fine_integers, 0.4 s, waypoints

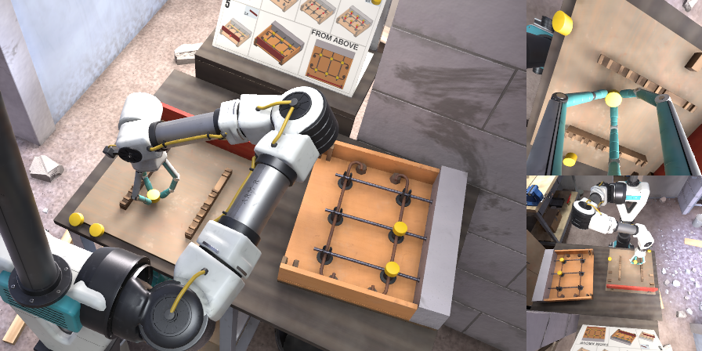R 421 65 34, 0 0 -100, 100 -10 0, 26, tips 0 -21 199, 16 9 199, -17 9 199. Base. Camera -236 -400 1243, 55 16 -82, 37 -93 6
42113,6543,3373,-23267,-21061,4,2571,0,-2068,19853,1554,912,19923,-1671,919,19901,0,0,0

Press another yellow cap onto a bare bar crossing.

43216,3753,11373,-23266,-21081,7,1080,0,-1118,19582,264,151,19430,-330,185,19413,10,-44,1
